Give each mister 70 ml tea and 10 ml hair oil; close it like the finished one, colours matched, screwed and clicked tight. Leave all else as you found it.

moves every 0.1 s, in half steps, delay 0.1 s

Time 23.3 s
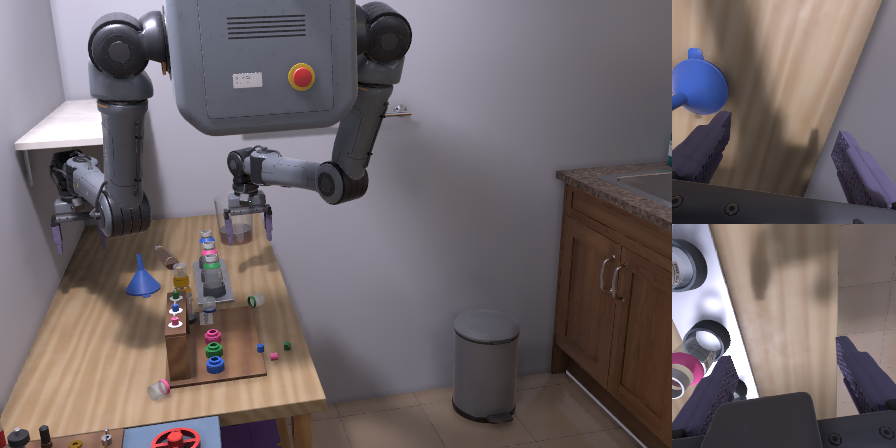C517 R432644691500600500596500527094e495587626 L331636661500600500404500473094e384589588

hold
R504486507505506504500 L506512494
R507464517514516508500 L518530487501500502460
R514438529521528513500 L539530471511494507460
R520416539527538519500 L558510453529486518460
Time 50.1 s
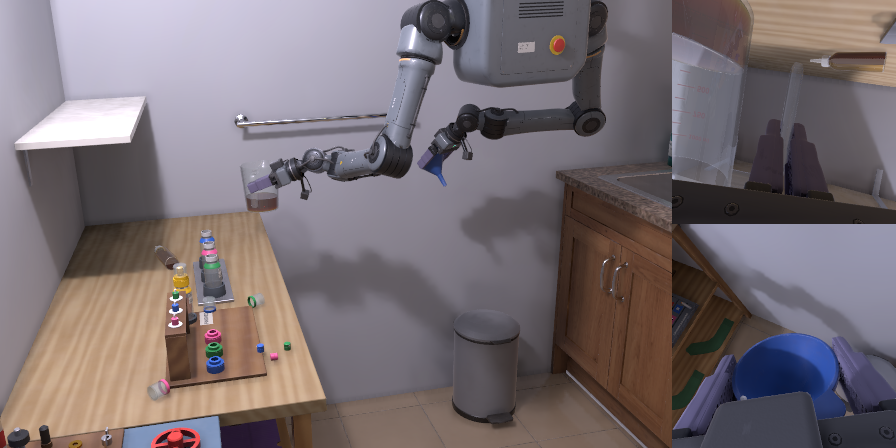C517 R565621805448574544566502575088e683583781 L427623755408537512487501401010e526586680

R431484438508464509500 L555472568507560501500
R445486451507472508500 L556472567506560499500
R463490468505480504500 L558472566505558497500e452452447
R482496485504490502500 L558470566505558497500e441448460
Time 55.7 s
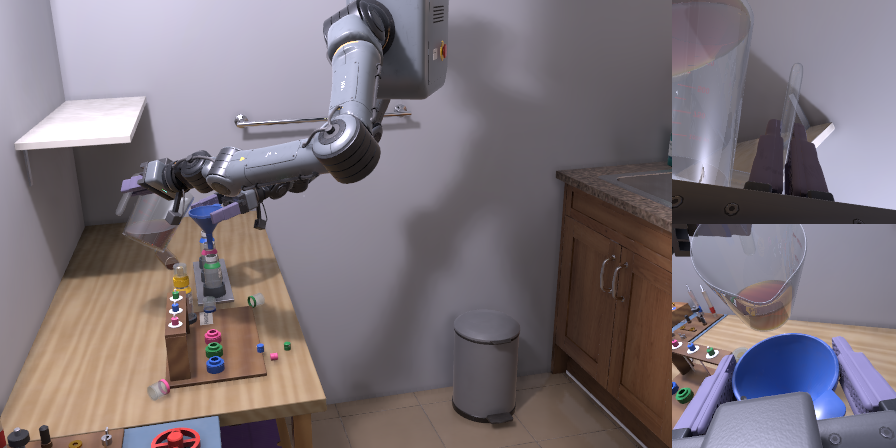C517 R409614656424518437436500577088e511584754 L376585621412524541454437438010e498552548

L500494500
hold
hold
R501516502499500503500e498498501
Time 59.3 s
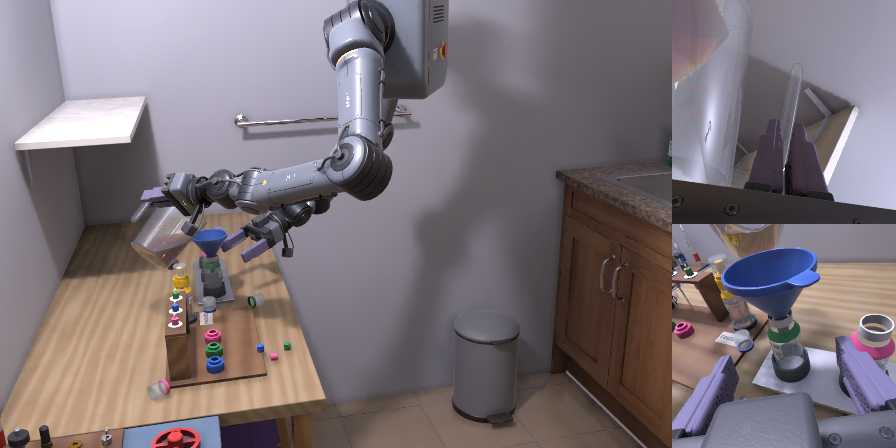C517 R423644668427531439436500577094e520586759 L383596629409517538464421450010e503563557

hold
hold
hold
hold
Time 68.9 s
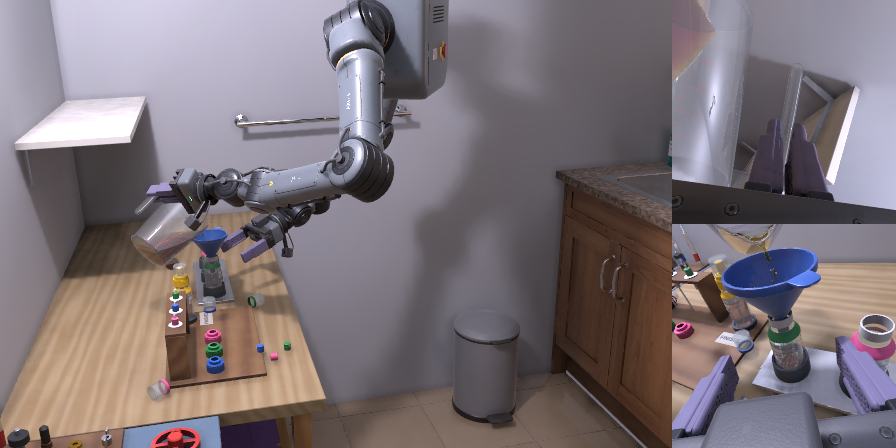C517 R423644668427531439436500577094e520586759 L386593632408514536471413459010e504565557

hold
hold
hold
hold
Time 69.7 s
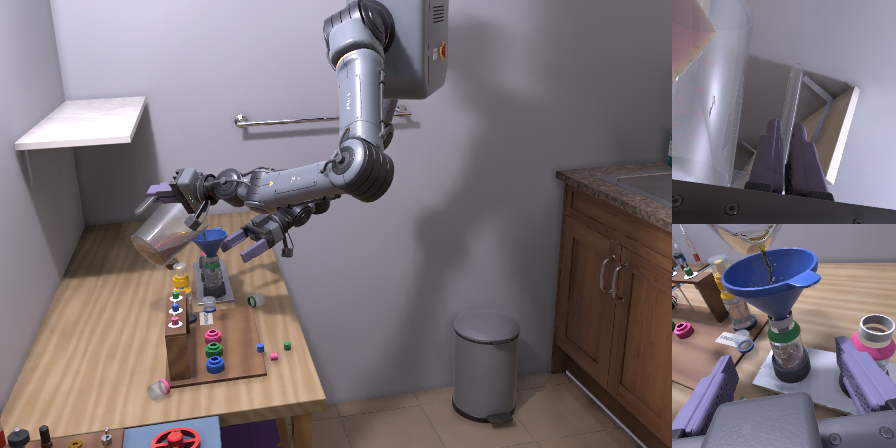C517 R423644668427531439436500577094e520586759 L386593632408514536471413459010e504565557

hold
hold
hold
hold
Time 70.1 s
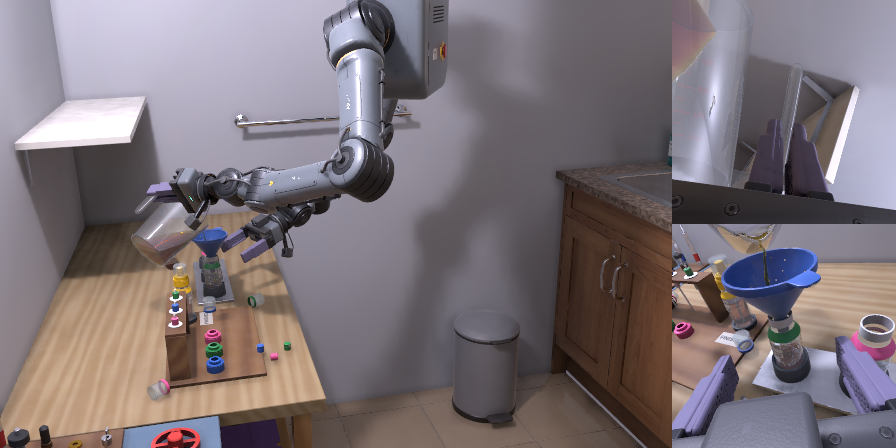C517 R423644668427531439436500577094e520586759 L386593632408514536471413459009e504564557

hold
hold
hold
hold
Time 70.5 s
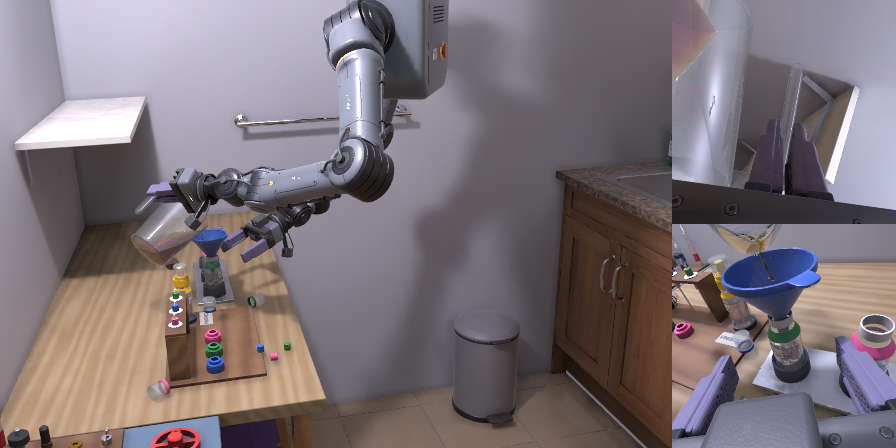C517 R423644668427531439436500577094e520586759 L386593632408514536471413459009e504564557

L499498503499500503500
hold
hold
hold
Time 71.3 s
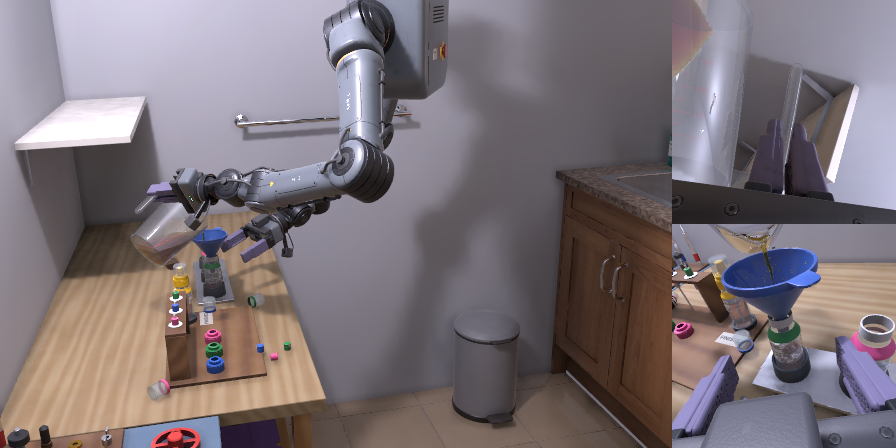C517 R423644668427531439436500577094e520586759 L386593633408513536472413459009e504565558

hold
L500496500
hold
L500498500
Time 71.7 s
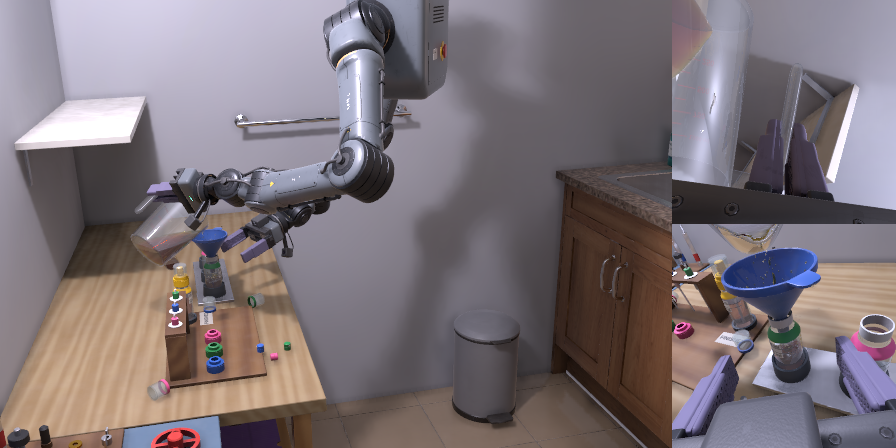C517 R423644668427531439436500577094e520586759 L386593633408513536472413459009e504565558

hold
hold
hold
hold
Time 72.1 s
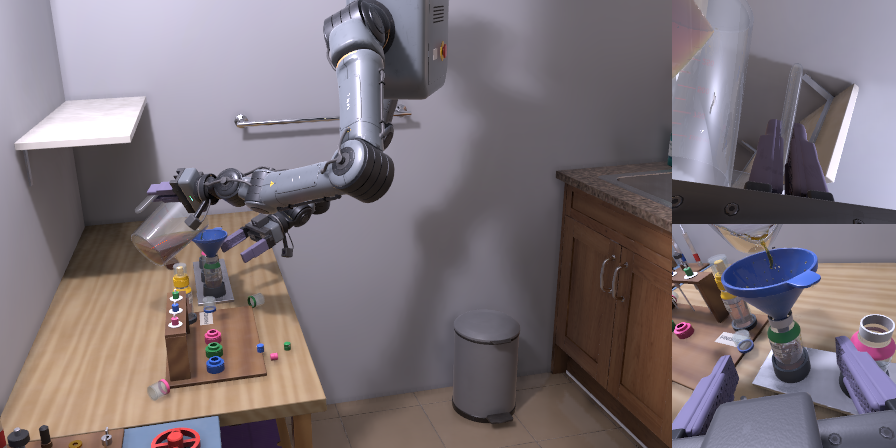C517 R423644668427531439436500577094e520586759 L386593633408513536472413459009e504565558

hold
hold
hold
L500498500
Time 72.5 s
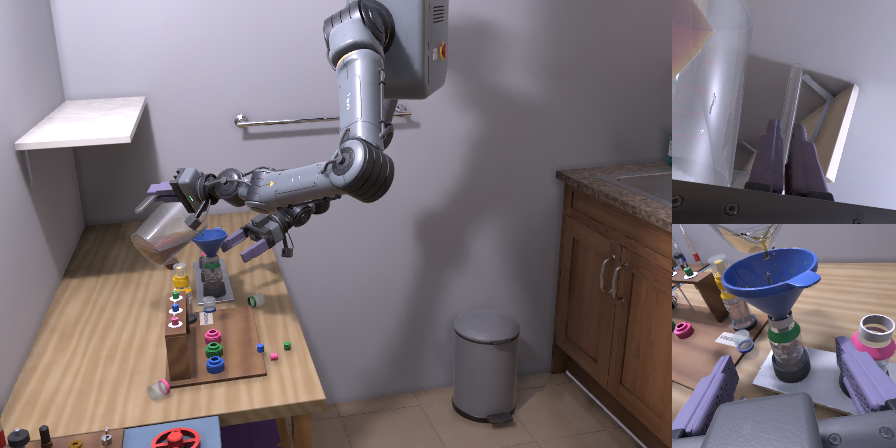C517 R423644668427531439436500577094e520586759 L386593633408513536472413459009e504565558

hold
hold
L500498500498500501500
hold
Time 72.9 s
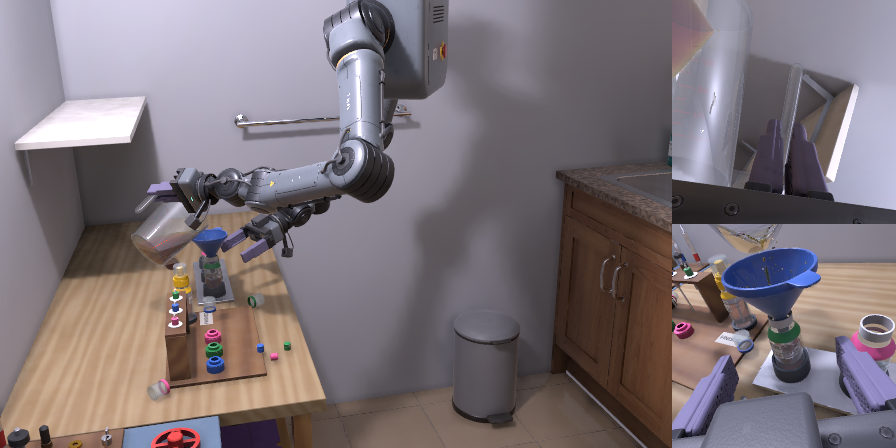C517 R423644668427531439436500577094e520586759 L386593633408513536472413459009e504565558

hold
hold
hold
hold
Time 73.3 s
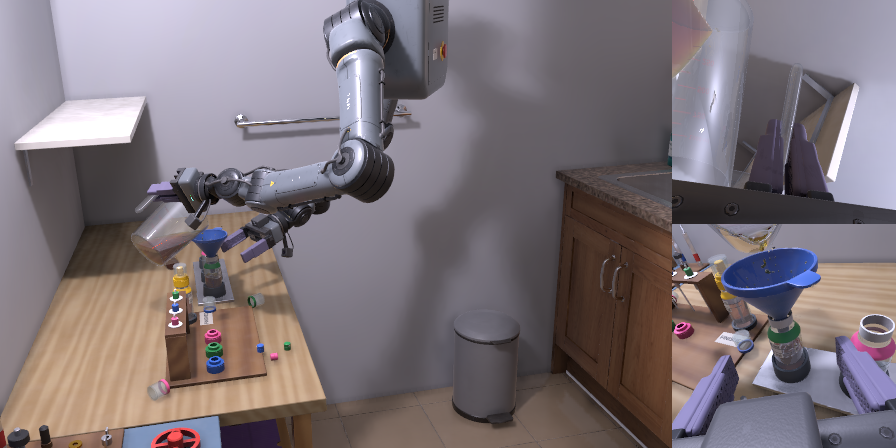C517 R423644668427531439436500577094e520586759 L386593633407513536472412460009e504565558

hold
hold
L500498500
hold
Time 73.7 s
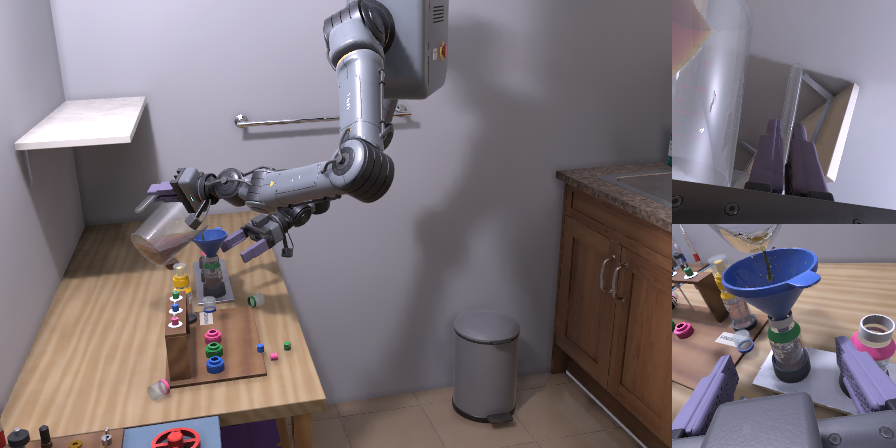C517 R423644668427531439436500577094e520586759 L386593633407513536472412460009e504565558

hold
L500498500
hold
hold
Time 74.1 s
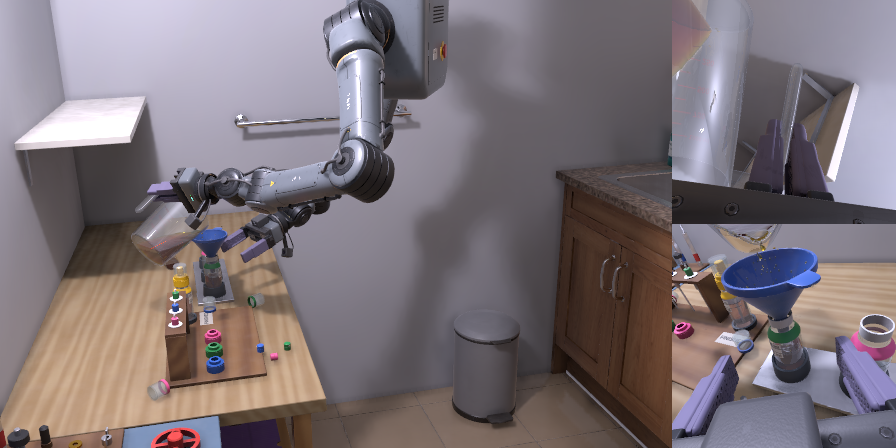C517 R423644668427531439436500577094e520586759 L386593633408513536472412460009e504565558

hold
hold
hold
hold
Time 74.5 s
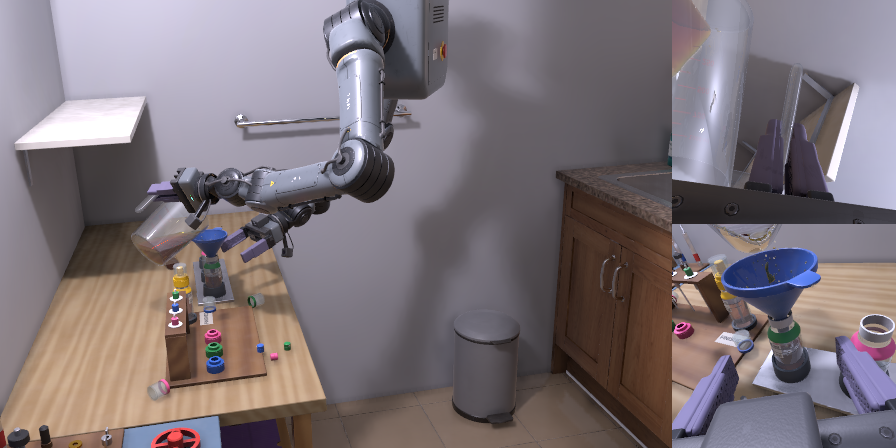C517 R423644668427531439436500577094e520586759 L387593633407513536472412460009e504565558

hold
hold
hold
hold
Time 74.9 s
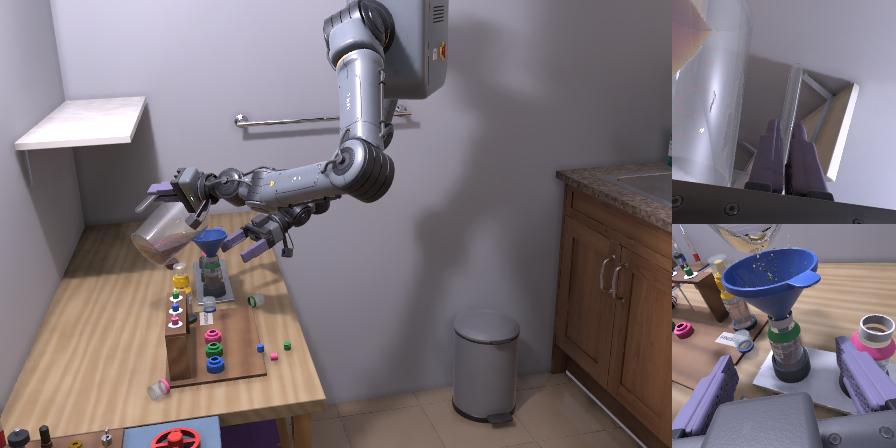C517 R423644668427531439436500577094e520586759 L387593633407513536472412460009e504565558

hold
hold
hold
hold
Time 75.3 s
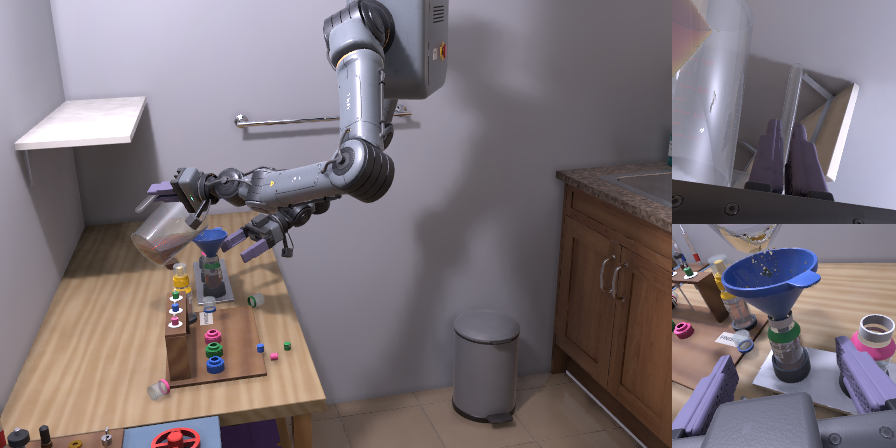C517 R423644668427531439436500577094e520586759 L387593633407513536472412460009e504565558

L499500498502500499500
L495504496505500497500
L494506494507500496500
L493506492506500494500
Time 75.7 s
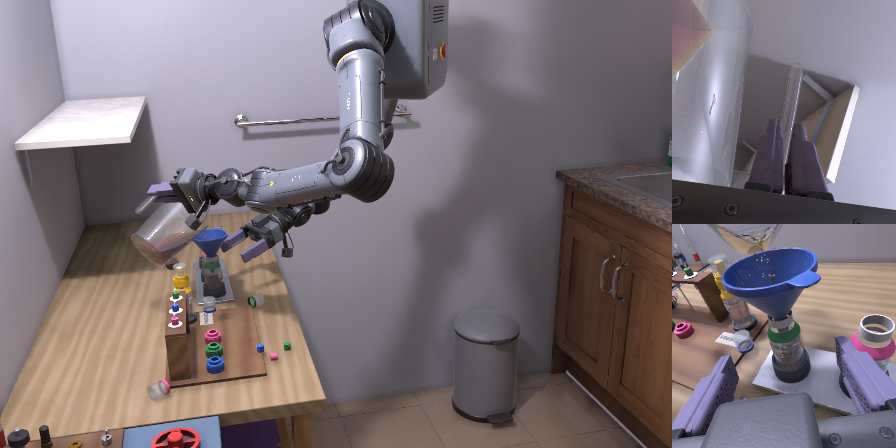C517 R423644668427531439436500577094e520586759 L386593632408514536471414458009e504565558

L493508492506500494500
L493508492507500496500
L494506494506500494500
L493500492506500494500
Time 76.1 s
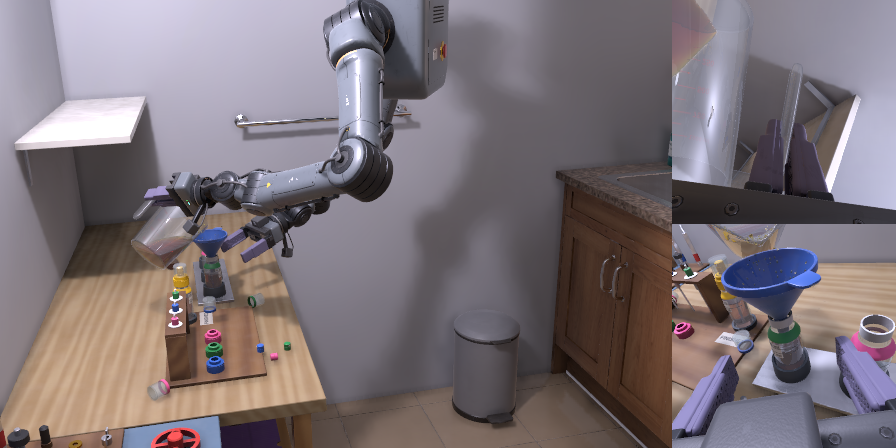C517 R423644668427531439436500577094e520586759 L385595631408516537467417454009e503564557

L487484485509500492500
L480472477513500490500
L473460469516500488500
L471456466517498486500
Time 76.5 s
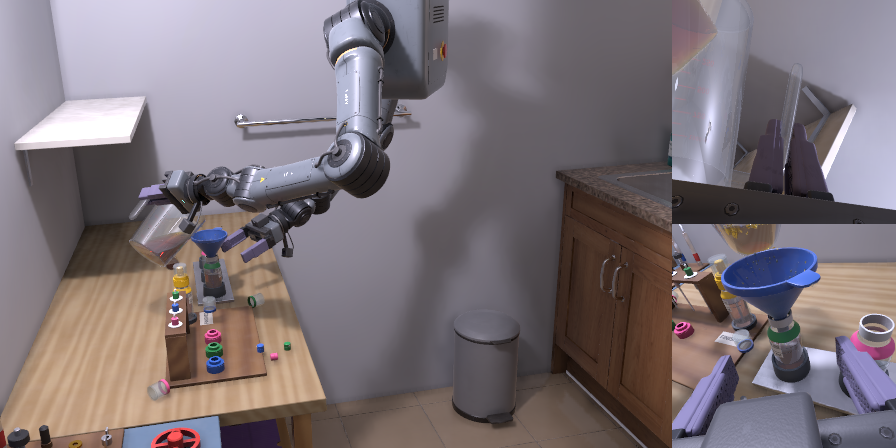C517 R423644668427531439436500577094e520586759 L382593628409519538463423449009e502561554

L473458469515498487500
L480468477513500490500
L488482486509500495500
hold
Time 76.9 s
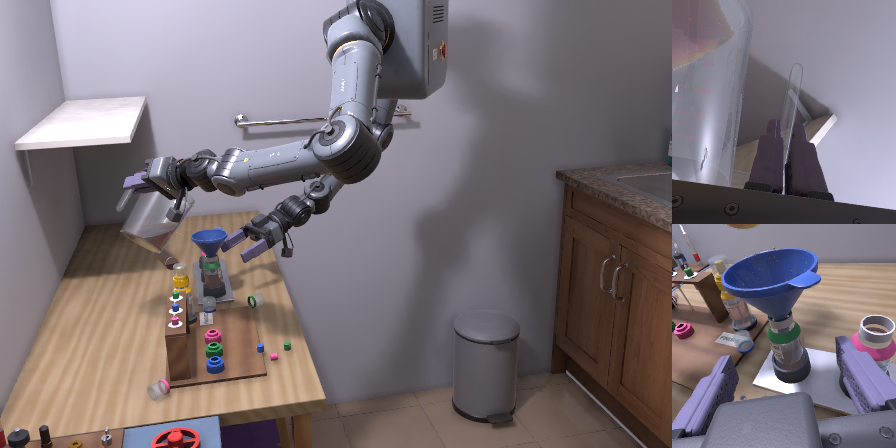C517 R423644668427530439436500577094e520586759 L377584621411523540456433440009e498552548

hold
hold
hold
L500498500502500499500
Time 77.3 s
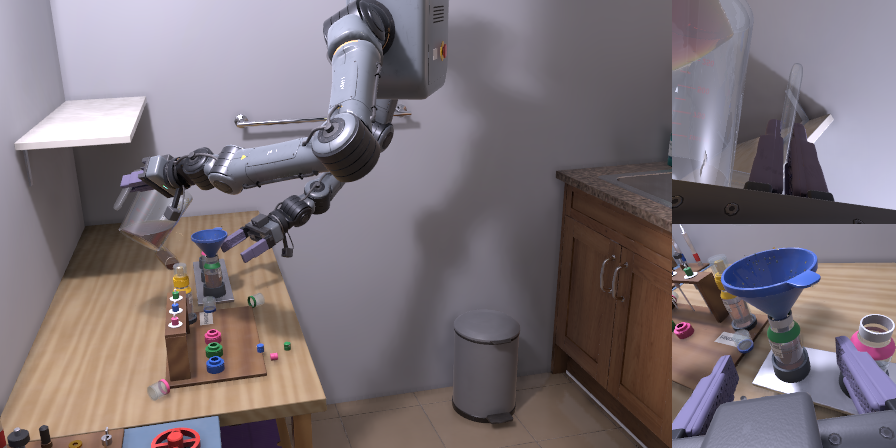C517 R423644668427531439436500577094e520586759 L376584621411523540455434439009e498552548

hold
R499492498
R493472495498500504500
R488450491493500508500
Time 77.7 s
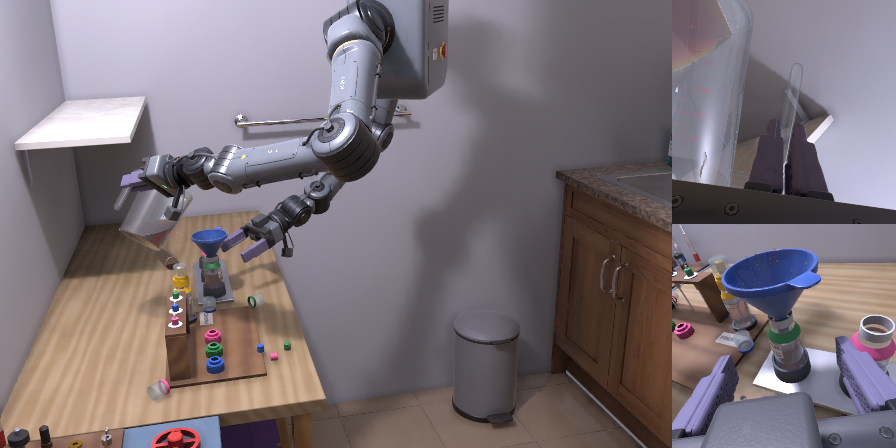C517 R423642668427530439436500577094e520586759 L376584621411523540455435439009e498552548

R484432488490500510500
R479430484488500511500
R472454479493500508500
R465480471497500506500
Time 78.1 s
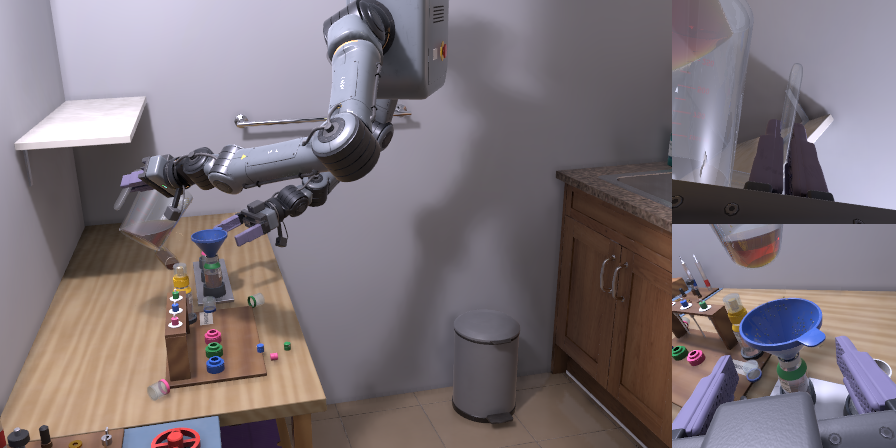C517 R419629665425520437436501577094e519586759 L376584621412523540455434439009e498552548

R463498468
R464506470500500500500
R466508473
R471508477
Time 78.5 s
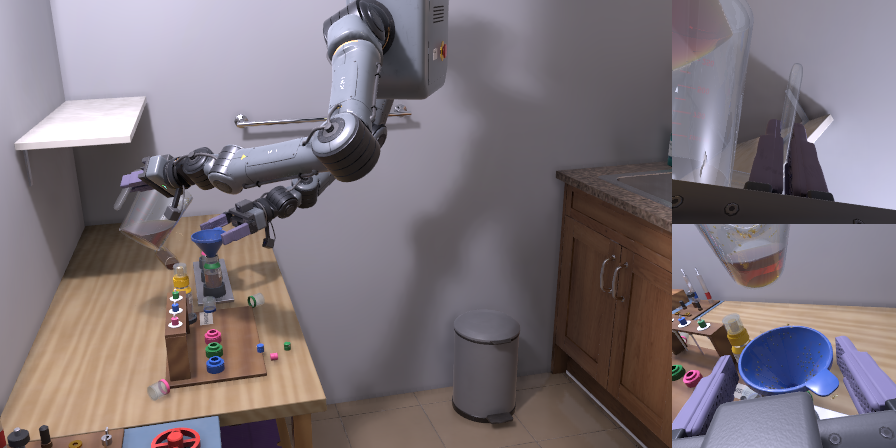C517 R411628658425518437436500577094e512586750 L376584621411523540455434439009e498552548

R484504488
hold
hold
R500500500500500500497
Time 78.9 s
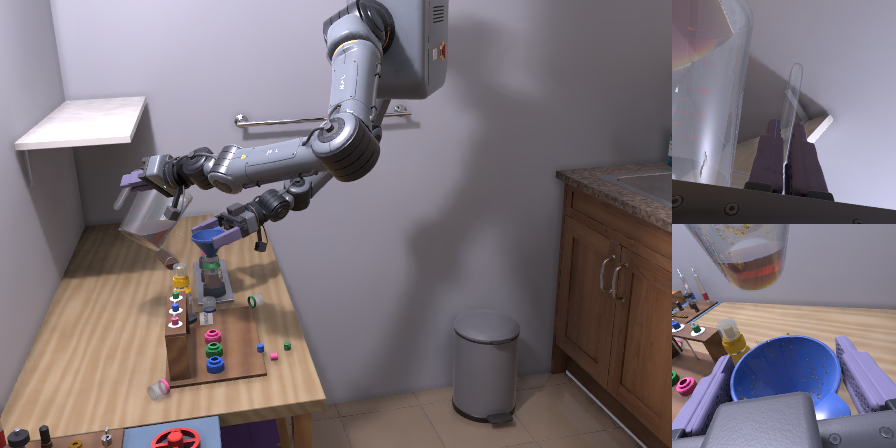C517 R408629656424518437436500577094e511585748 L376584621411523540455434439009e497552548

hold
hold
hold
hold
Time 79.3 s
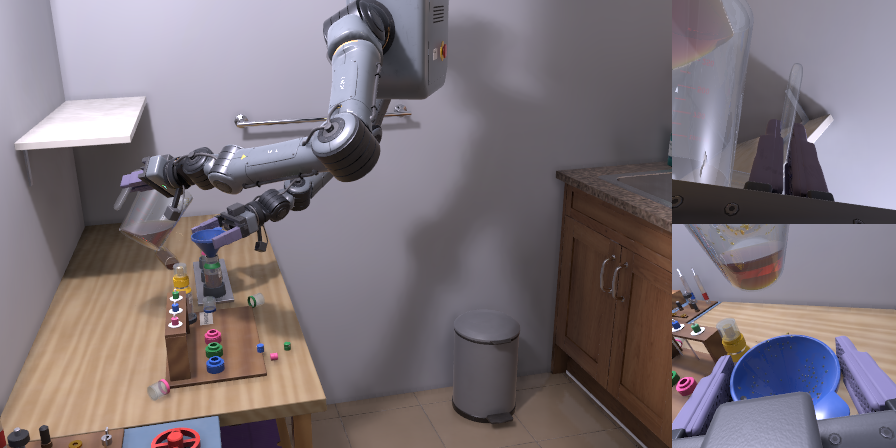C517 R408629656424518437436500577092e511585748 L376584621412523540455434439009e498552548

R500500500500500500497
hold
R500500500500500500497
hold
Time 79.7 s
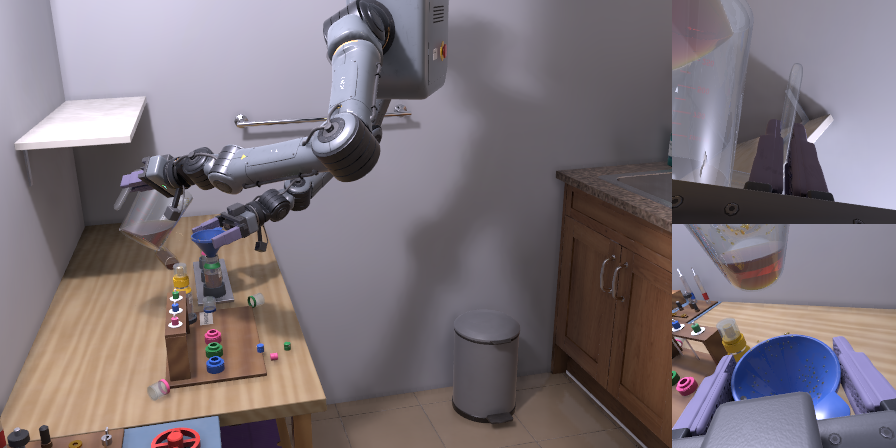C517 R408629656424518437436500577089e511585748 L376584621412523540455434439009e498552548

hold
hold
hold
R500478500 L498482504
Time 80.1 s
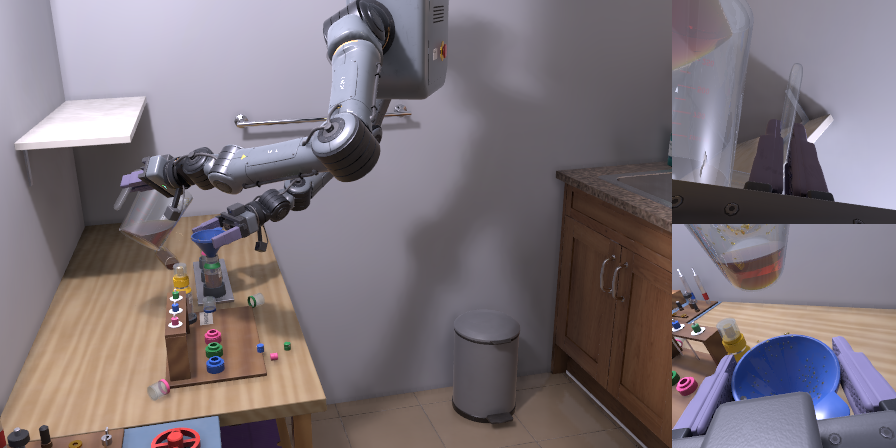C517 R408629656424518437436500577088e511585748 L376584621411523540455434439009e498552548

R500454500e496494525 L497466511
R497436499 L492474530
R497432506 L486492549
R490450535 L485506559
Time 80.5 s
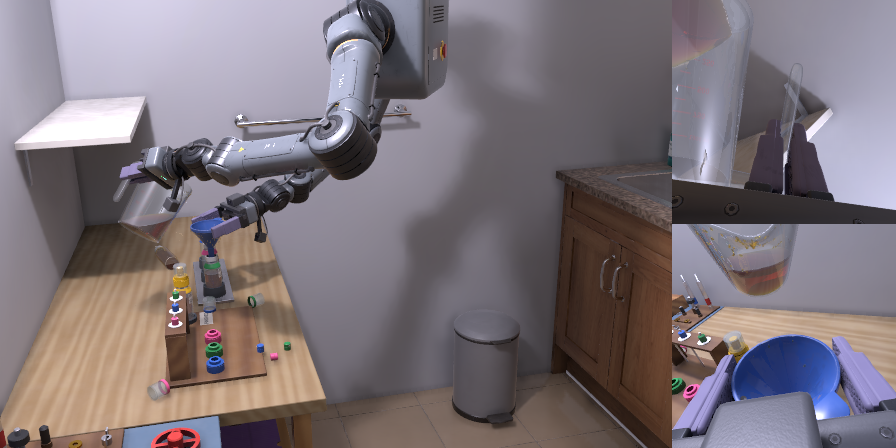C517 R408621655424519437436500577088e510584752 L375579624412523540455434439009e495551548

R483474567 L485512559
R479490585 L487512558
R479496588498500501500 L488512555
R483500572 L488510548
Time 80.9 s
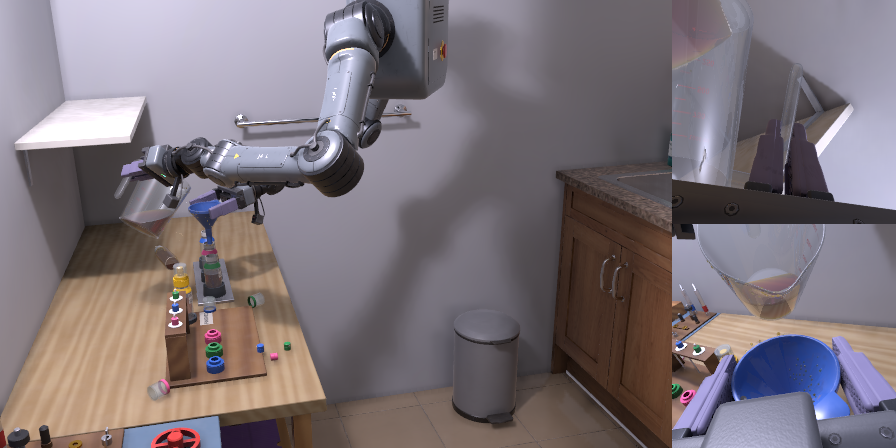C517 R405613671424519437436500577088e512581766 L372582638411523540455434439009e489564559

R487502551499500503500 L491508537
R493500525 L496504521
R498500508
hold
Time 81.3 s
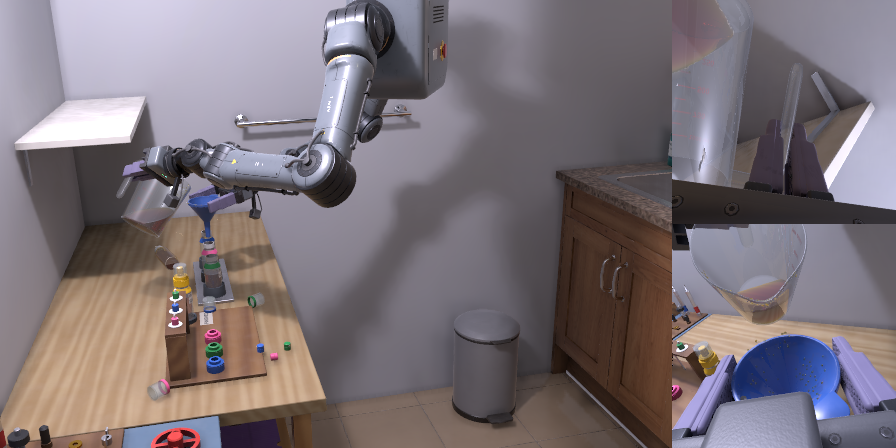C517 R403613680424517437436500577088e512580770 L370584645411523540455435439009e487568563

hold
R499518498502500499500
R499536498e493500492
R502544499503500501500
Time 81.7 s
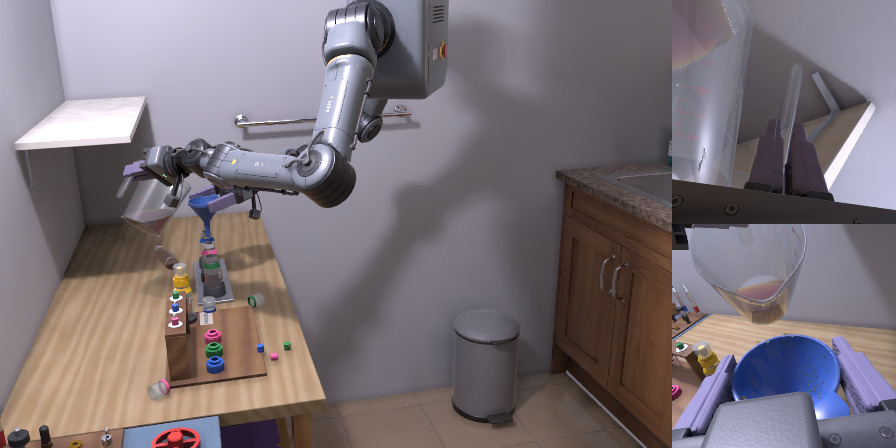C517 R403616680424518437436499577088e512580769 L370584645412523540455434439009e487568563

R500544500
R500542500500500500500
R499534498
R498528501
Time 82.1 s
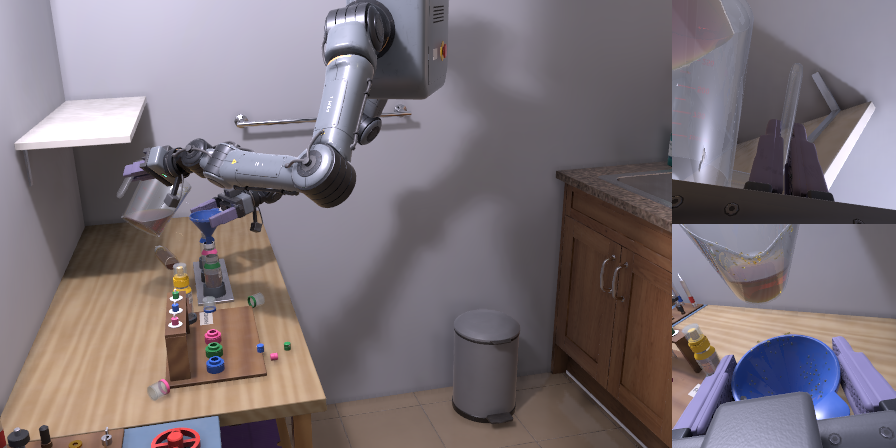C517 R403624680424518437436499577088e511581766 L370584645412523540455434439009e487568563

R500522500
R500512500
R500504500
hold
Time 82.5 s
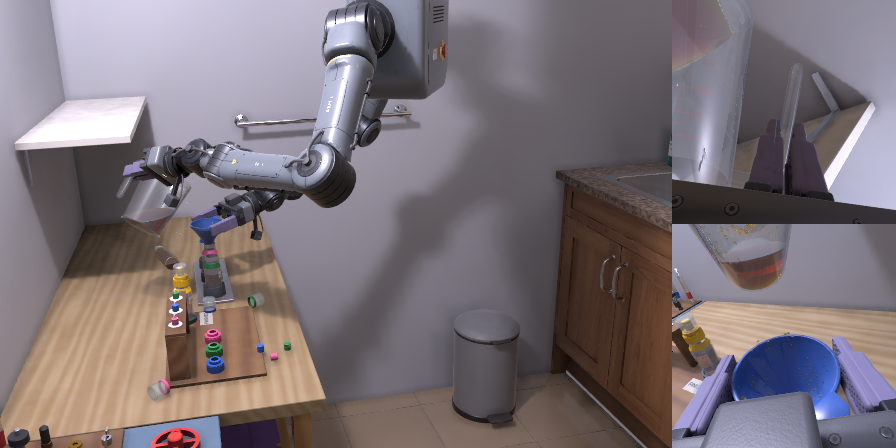C517 R403629680424518437436499577088e511582763 L370584645412523540455434439009e487568563

hold
R500502500500500500506
hold
hold
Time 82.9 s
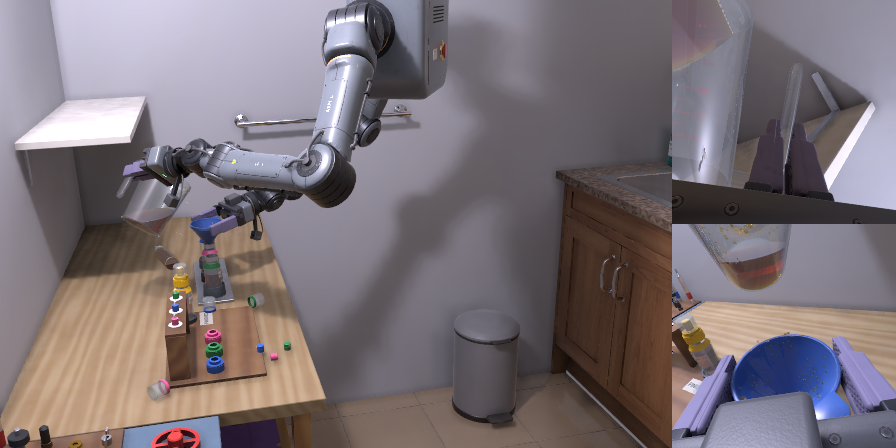C517 R403629680424518437436499577088e511582763 L370584645412523540455434439009e487568563

hold
R500498500
hold
hold
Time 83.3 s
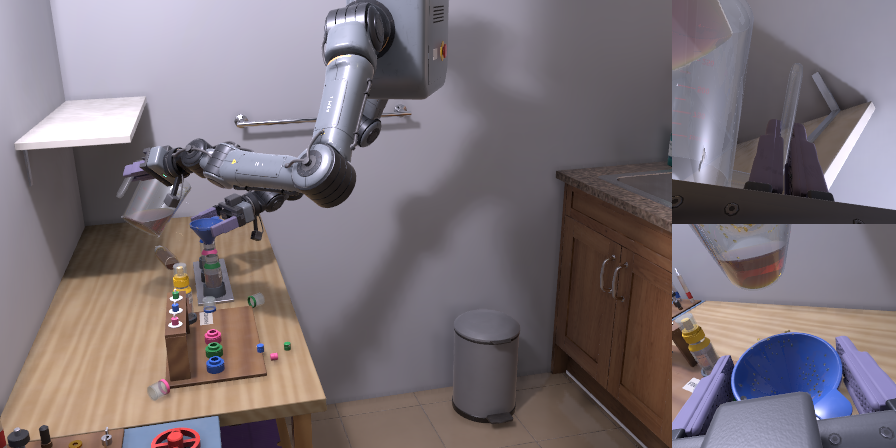C517 R403629680424518437436499577094e511582763 L370584645412523540455434439009e487568563

hold
hold
hold
R509498508
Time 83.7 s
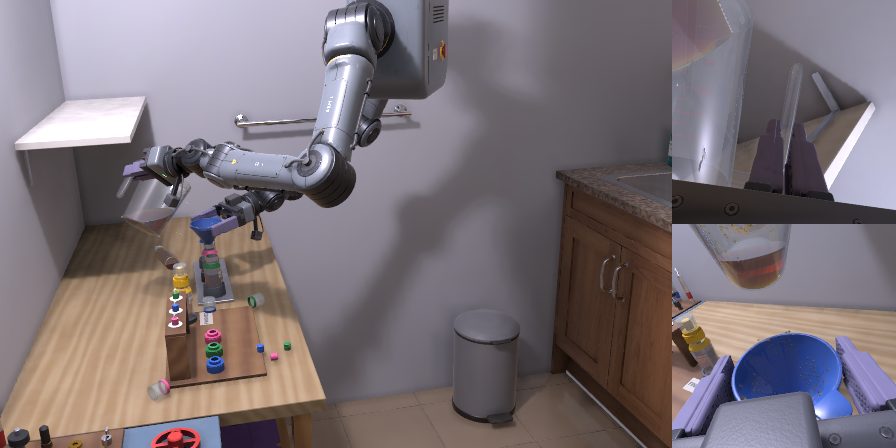C517 R403629680424518437436499577094e511582763 L370584645412523540455434439009e487568563

R526494522
R540494535 L506502506498500501500
R550494543502500499500 L514508517492500507500
R546518541503500494500 L523514528486500512500
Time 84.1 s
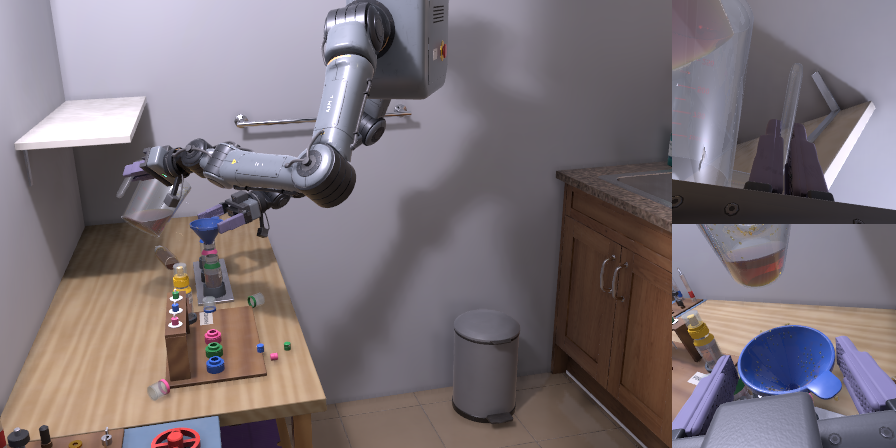C517 R409628685424518437436499577094e519581771 L371584646411523540456433441009e488569564

R533556530507500489500 L531518538484500516500
R521572516508500486500 L528520533486500515500
R513564511507500489500 L520522523488500511500
R507542508505500493500 L513524515491500508500
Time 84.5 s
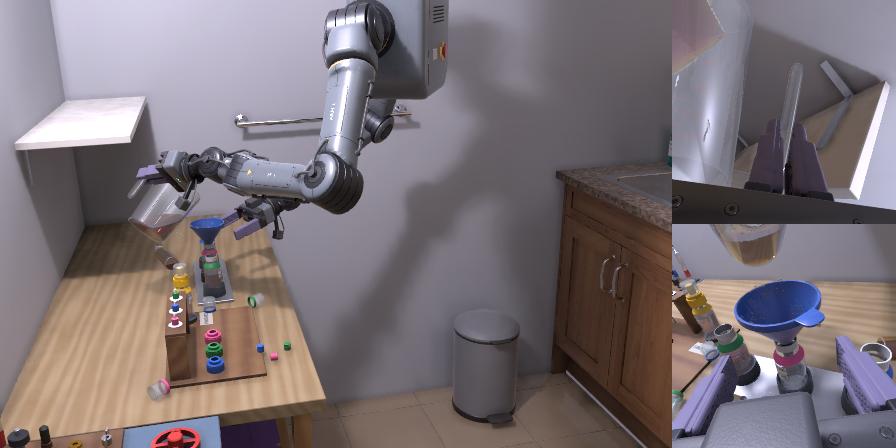C517 R416640691426528439436500577094e521582772 L377589653409517537464421450009e492575570

R504518502 L510524513494502506500
R500504500502500499500 L506518506497502502500
L502508503498500501500
hold
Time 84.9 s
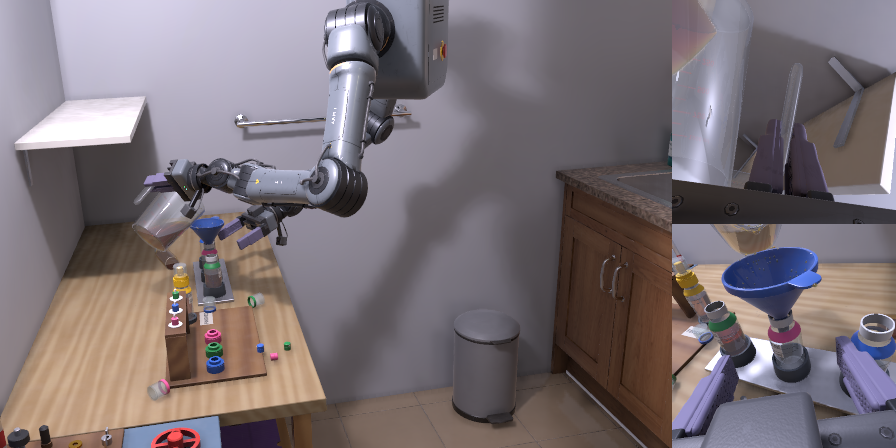C517 R417644692427531439436500577094e521582772 L379593655409516537467418454009e493576572

hold
hold
hold
L499498498
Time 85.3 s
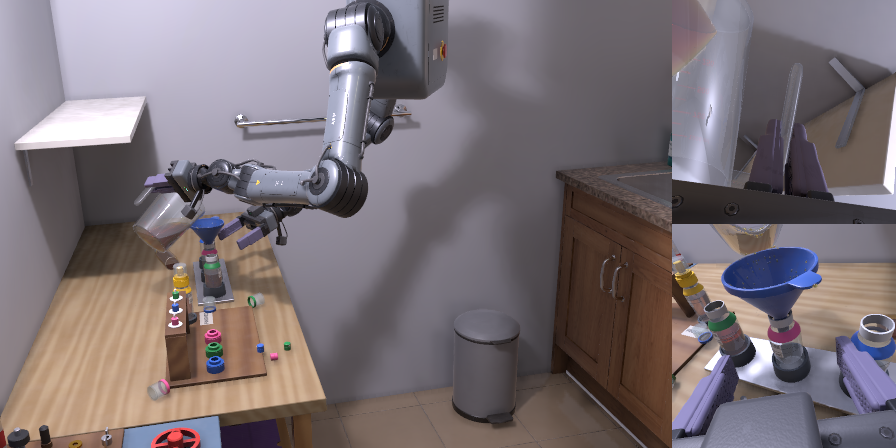C517 R417644692427531439436500577094e521582772 L379594655408516537467418454009e493577573

hold
hold
hold
hold
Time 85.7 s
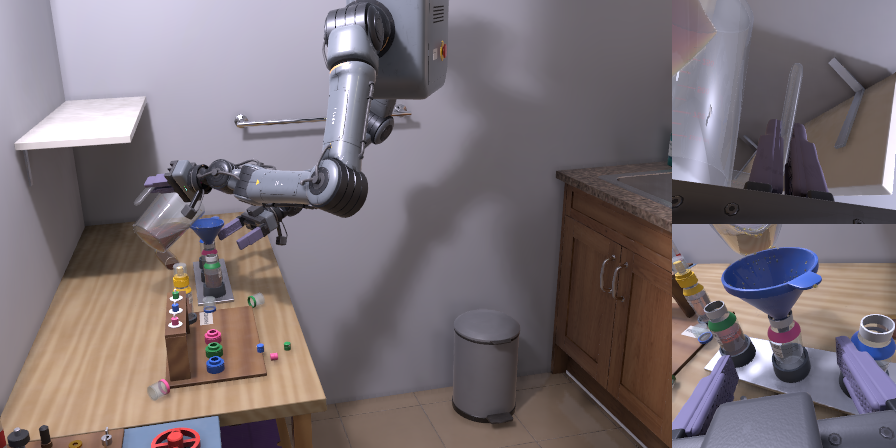C517 R417644692427531439436500577094e521582772 L379594655408516537467418454009e493577572

hold
hold
hold
hold
